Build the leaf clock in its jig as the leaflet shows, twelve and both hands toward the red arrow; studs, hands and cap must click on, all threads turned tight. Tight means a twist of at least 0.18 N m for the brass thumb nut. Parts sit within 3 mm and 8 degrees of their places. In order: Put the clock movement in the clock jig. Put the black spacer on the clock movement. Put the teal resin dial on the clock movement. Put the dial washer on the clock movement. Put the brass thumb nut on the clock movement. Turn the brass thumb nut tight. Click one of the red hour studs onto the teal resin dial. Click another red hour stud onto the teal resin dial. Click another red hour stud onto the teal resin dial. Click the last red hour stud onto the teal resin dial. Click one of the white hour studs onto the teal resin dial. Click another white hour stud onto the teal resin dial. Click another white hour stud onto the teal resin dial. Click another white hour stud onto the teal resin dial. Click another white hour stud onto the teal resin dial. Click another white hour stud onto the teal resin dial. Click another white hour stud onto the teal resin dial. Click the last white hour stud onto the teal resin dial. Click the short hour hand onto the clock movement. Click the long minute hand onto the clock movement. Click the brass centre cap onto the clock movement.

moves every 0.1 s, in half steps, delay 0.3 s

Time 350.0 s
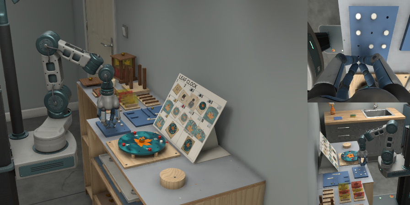C522 R445706689500600500594500465009t500486657i514500657m500514657r486500657e381607688

R568492442
R576498432
R582500428
R583500426
R583500426e585514472
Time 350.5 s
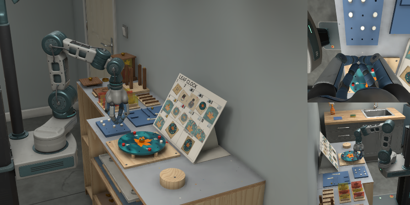C522 R458697678500600500594500465009t500486657i514500657m500514657r486500657e391607688

R583500426
R580500427
R585500427
R582504428
R573512435
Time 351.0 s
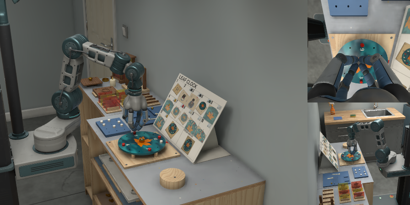C522 R480697658499600500594501465009t500486657i514500657m500514657r486500657e416610680

R563522444
R541530464
R519532484
R506520496
hold
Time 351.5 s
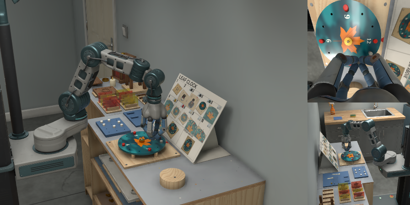C522 R501699640499600500594501465009t500486657i514500657m500514657r486500657e437616668

hold
hold
R499510502
R499520502
R499514502
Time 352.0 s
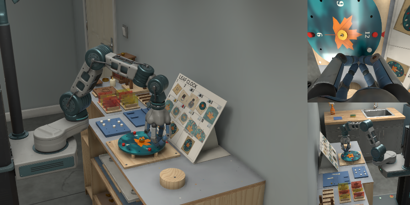C522 R504704638500600500594500465009t500486657i514500657m500514657r486500657e441617666

R499504502
hold
hold
Rt500503498i495500497m500495497r505500498
Rt500501499i498500499m500498499r502500499
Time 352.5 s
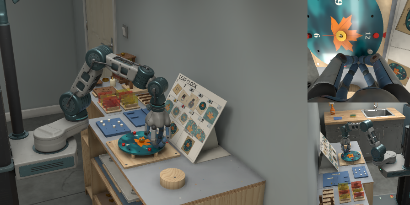C522 R504706638500600500594500465009t500486657i514500657m500514657r486500657e441618666

Rt500499500i501500500m500501500r499500500
Rt500497500i503500500m500503500r497500500
hold
hold
Ri502500500
R500496500t500499500m500501500
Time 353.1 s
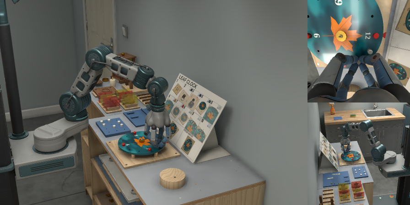C522 R504706639500600500594500465011t500485657i515500658m500515658r485500657e441618666

R500492500
hold
hold
R500498500t500504500i495500500m500495500r504500500
hold
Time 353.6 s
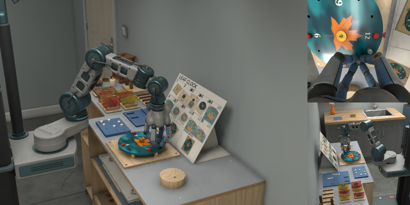C522 R504706639500600500594500465016t500482657i518500657m500518657r483500657e441618666

Rt500504500i495500500r504500500
Rt500504500i495500500m500495500r505500500
Rt500504500i495500500m500495500r505500500
Rt500504500i495500500m500495500r505500500
Rt500505500i494500500m500494500r506500500
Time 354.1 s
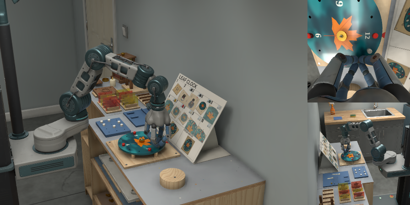C522 R504705639500600500594500465008t500486657i513500658m500513657r486500657e441617666

Rt500506500i494500499m500498499r506500499
R500502500t500503499i496500498m500496498r503500498
R500508500t500505497i491500495m500491495r508500495
R500514500t500506495i489500493m500488494r510500494
R500518500
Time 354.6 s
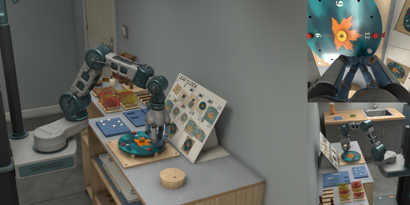C522 R504705639500600500594500465004t500489659i511500660m500512659r489500659e441617666

R500522500
R500522500t500506497
R500518500t500504498i492500496m500492496r507500496
R500510500t500502500i497500499m500497499r503500499
R500502500t500499500i501500500m500501500r499500500
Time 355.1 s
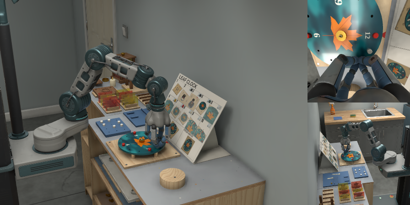C522 R504706638501600500594499465002t500489657i510500658m500510658r489500658e441618666

R500504500t500497500i503500500m500503500r497500500
R500510500t500495500i505500500m500505500r495500500
Rt500495500i506500499m500508499r494500500
Rt500495500i506500499r494500500
R500504500t500498500m500505499r495500500
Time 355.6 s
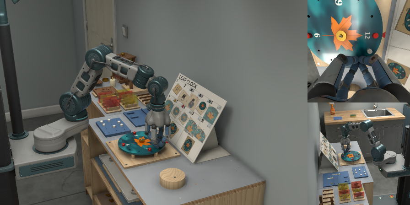C522 R504706638500600500594500465006t500488658i512500659m500512659r488500658e441618666

Ri501500500m500501500r499500500
Rt500505500i495500500m500495500r506500500
Rt500506500i495500500r506500500
Rt500506500i494500500m500494500r506500500
Rt500501500i494500500m500494500r501500500
Rt500503498i497500498m500497498r504500498
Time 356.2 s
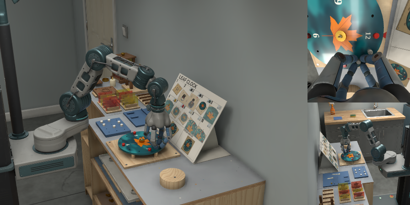C522 R504707638500600500594500465017t500483658i518500658m500519658r482500658e441618666

R500502500t500506496i493500495m500493495r509500495
Rt500510495i489500493m500489493r514500493
Rt500507496i491500495m500491495r511500494
R500498500t500506497i492500496r510500495
R500496500t500506497
R500492500i491500496
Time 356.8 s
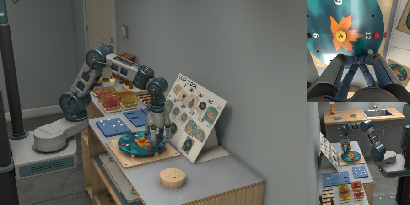C522 R503707638500600500594500465008t500487657i514500657m500514657r486500658e441618666

R500490500t500507497i490500495m500490495r511500494
R500488500t500508496i489500494m500489494r513500493
R500486500t500509496i488500494m500488494
R501488498
hold
hold
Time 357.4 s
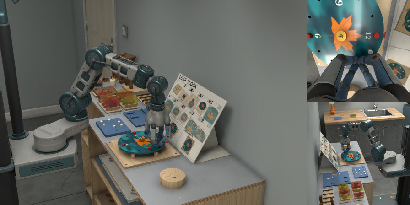C522 R503705639500600500594500465008t500487657i514500657m500514657r486500658e441617666

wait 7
R501506496
R501512496
R501510496
hold
hold
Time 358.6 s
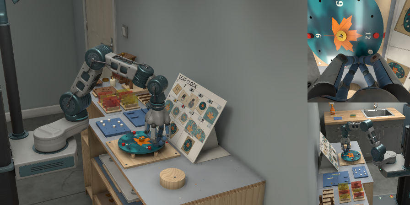C522 R503705639500600500594500465008t500487658i513500657m500514657r486500658e441617666

Rt500507497i491500495m500492496r510500495
Rt500502499i497500499m500497499r503500499
Rt500499500i501500500m500501500r499500500
Rt500497500i503500500m500503500r497500500
Rt500495500i504500500m500504500r495500500
Rm500503500r496500500
hold
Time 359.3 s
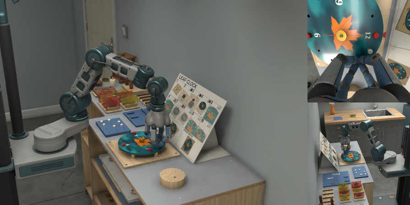C522 R504706638500600500594500465008t500487658i514500657m500514657r487500658e441617666

Rm500501500
hold
R500498500
R500494500
R500494500
R500496500
hold
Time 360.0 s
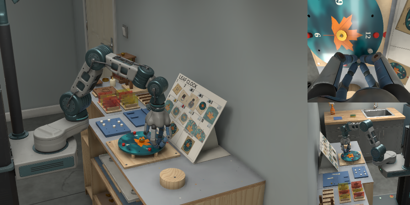C522 R504706638500600500594500465017t500482658i518500657m500518657r482500658e441617666

Rt500506500i495500500m500496500r505500500
hold
Rt500506500i495500500m500496500r505500500
Rt500506500i495500500m500496500r505500500
Rt500506500i495500500m500496500r505500500
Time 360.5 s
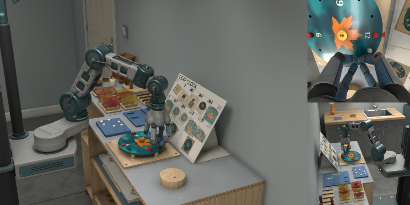C522 R504705638500600500594500465016t500483658i517500657m500517657r483500658e441617666

Rt500506500i495500500m500496501r506500500
Rt500505499i493500499m500495500r507500499
Rt500505498m500494500
R500504500t500506497i494500497m500496498r506500497
R500510500t500509495i490500494m500491495r511500494
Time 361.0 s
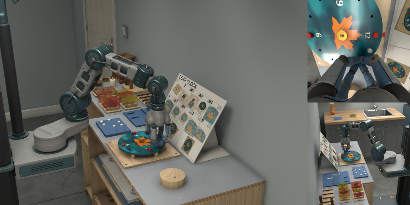C522 R504705638500600500594500465004t500490659i512500659m500513658r488500659e441617666

R500514500t500510495i489500493m500490494r512500493
R500518500i489500494
R500520500m500491495
Rr511500494
R501514498t500505498i495500498m500495498r506500498
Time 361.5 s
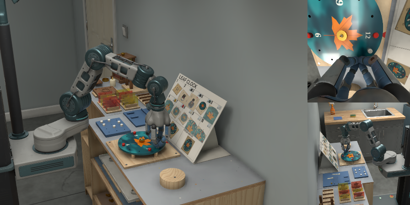C522 R504706638500600500594500465002t500490659i511500659m500511658r489500659e441617666

R501504498t500499500i501500500m500500501r500500501
R500502500t500498500i502500500m500502500r498500500
R500508500t500496499i504500499m500504499r496500499
R500510500t500489499i508500499m500508499r492500498
Rt500490498i506500499m500507499r494500498
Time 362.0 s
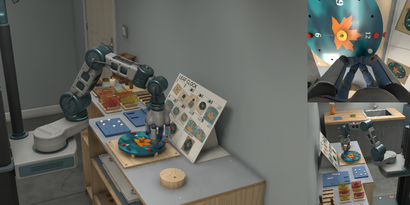C522 R503705638500600500594500465003t500490659i512500659m500512659r488500660e441617666

Rr497500499
Rt500500499i500500499m500500499
Rt500504500i495500500m500495500r506500500
hold
Rt500504500i495500500m500495500r506500500
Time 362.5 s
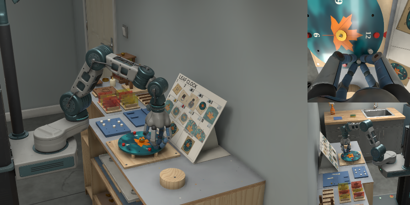C522 R504707638500600500594500465022t500479657i519500658m500519658r482500658e441618666

Rt500505500i499500500m500495500r506500500
Rt500505500m500497500r501500499
Rt500505500m500500499
Rt500501499i496500498m500496498r505500498
Rt500503498i491500496m500491496r510500496
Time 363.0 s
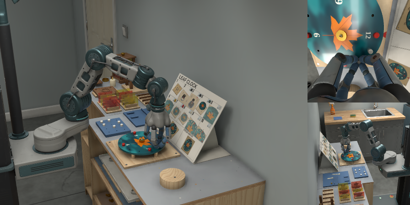C522 R504707638500600500594500465010t500485657i516500658m500514658r487500659e441617666

Rt500504497i490500495m500489495r512500495
R500498500
R500496500m500491496r510500496
R500494500
R500492500i494500498r509500496
R500488500i494500498
R500488500i494500497m500493496r509500495
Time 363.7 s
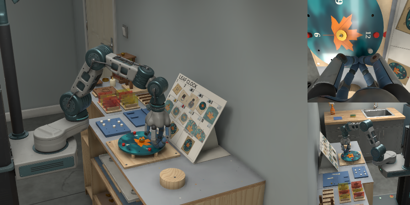C522 R504706638500600500594500465005t500488656i512500657m500511657r489500658e441617666

R500492500t500502502i497500501m500496501r504500500
hold
Rt500503501i496500501m500495500
Rt500505499i495500499m500496498r505500498
R499498502t500504497i495500497m500493496r508500496
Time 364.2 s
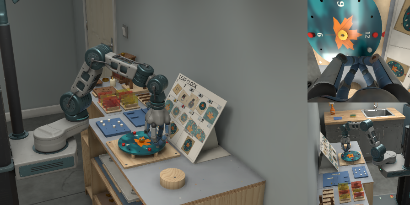C522 R504704638500600500594500465004t500488657i511500657m500511657r490500658e440617666

R493486508t500501498i498500497m500497497r504500497
R485474518t500495499i504500498m500504498r496500498
R466474541t500492500i508500499m500508499r491500498
R447484562m500508499
R437490577t500495500
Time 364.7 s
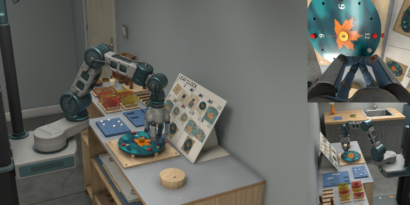C522 R503702639500600500594500465005t500488658i512500658m500512659r489500659e440616667

R434496580i503500500r497500500
R432500581
R432500581
R432500581
R432500581
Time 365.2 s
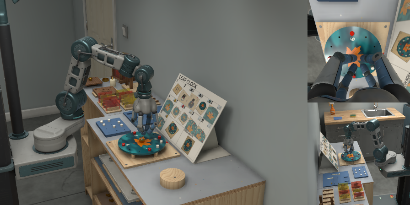C522 R488698657501600500594499465021t500480658i520500657m500520657r481500658e424611677

R432500581
R433500582
R433500582
R433500582
R438506575
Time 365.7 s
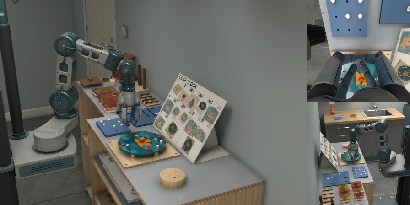C522 R469698679500600500594499465021t500480658i520500657m500520657r480500658e403608686

R444514565
R457526552
R468536539
R482542521
R493540508
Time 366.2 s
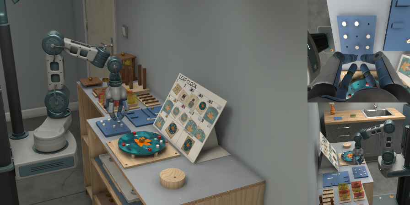C522 R453701699500600500594500465021t500480658i520500657m500520657r480500658e387607689

R497526503
hold
R500500500
hold
hold
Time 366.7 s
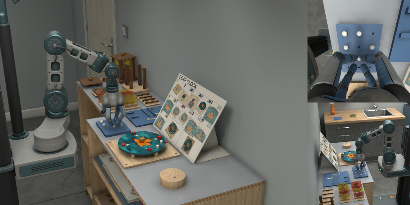C522 R449710703500600500594500465021t500480658i520500657m500520657r480500658e388607690

hold
R501510498
R503518499
R502522501
R500520500
R500512500
